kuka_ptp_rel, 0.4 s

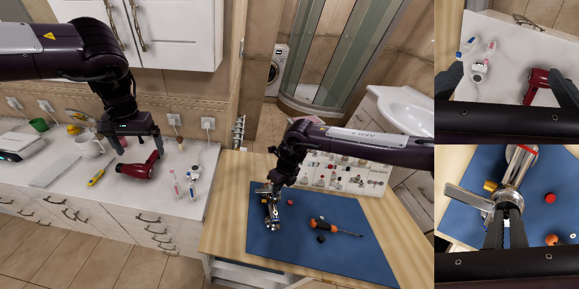R joints 100 44 -117 92 -70 6 -69, 511 -246 162, 0 0 -100, 46 -89 0, 7. L joints 144 35 -133 101 -76 39 144, 486 226 401, 0 0 -100, 0 100 0, 110. Torso joints 832. Base. Camera 142 0 731, 75 0 -66, 0 -100 0

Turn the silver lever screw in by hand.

R: PTP_REL {A1 -2.88, A2 0.90, A3 3.88, A4 -0.40, A5 -1.70, A6 -1.99, A7 44.95}
R: GRIP(0.3)
L: PTP_REL {A1 -0.20, A2 0.14, A3 -0.04, A4 0.17, A5 0.21, A6 -0.27, A7 0.16}
SET_torso({t1 2.1})
